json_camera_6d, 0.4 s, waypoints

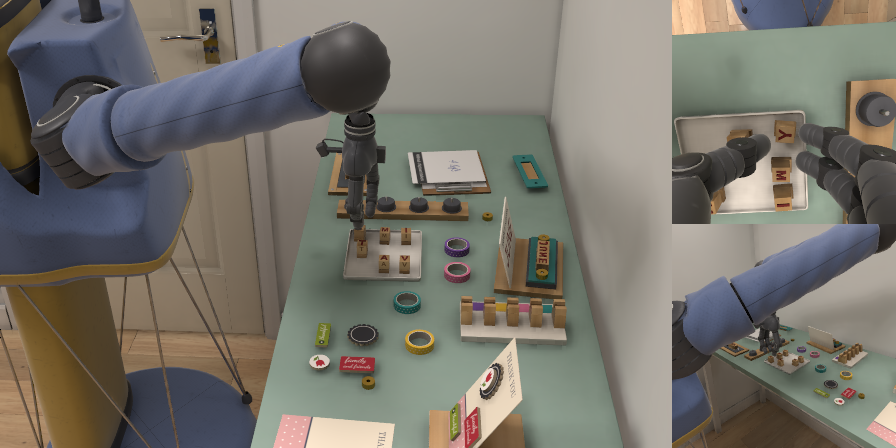R 50 -22 1755, 2 85 53, 22 -53 82, 26, tips 0 -25 177, 15 24 178, -15 23 178. Base. Camera 985, -4 -85 -53
{"arm": {"position": [0.050, -0.022, 1.755], "rotation": [-0.976, -0.096, 0.194, 0.215, -0.525, 0.823], "gripper": 0.026, "thumb": [0.000, -0.025, 0.177], "index": [0.015, 0.024, 0.178], "middle": [-0.015, 0.023, 0.178]}, "base": [0.000, 0.000, 0.000]}

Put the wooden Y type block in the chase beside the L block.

{"arm": {"position": [0.048, -0.012, 1.761], "rotation": [-0.977, -0.093, 0.193, 0.213, -0.523, 0.825], "gripper": 0.026, "thumb": [0.000, -0.025, 0.177], "index": [0.015, 0.024, 0.178], "middle": [-0.015, 0.023, 0.178]}, "base": [0.000, 0.001, 0.000]}
